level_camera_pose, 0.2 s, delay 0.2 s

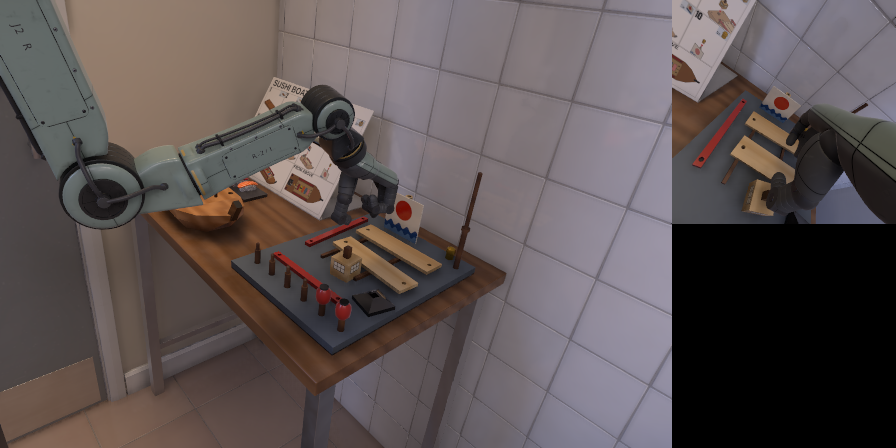R 90 409 812, 0 100 0, 79 0 61, 33, tips 21 20 132, 21 92 134, 8 53 90, -13 48 80. Base. Camera 1372, 5 46 89, 100 -10 0
R523602453500600500579500561033t500500500i500500500m500500500r500500500 B500500500

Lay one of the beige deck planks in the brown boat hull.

R524613461500600500579500561032m500500501r500499500
